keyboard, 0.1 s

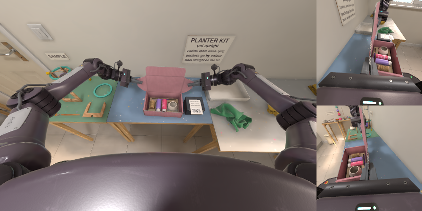R 202 507 473, -89 43 18, 19 0 98, 2. L -117 507 494, 90 43 7, 7 1 -100, 2. Base. Head 0 58. Camera 685, 0 85 52, 100 0 0

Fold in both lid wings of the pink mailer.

R> a1 s3 e6 L> r1 s4 q6
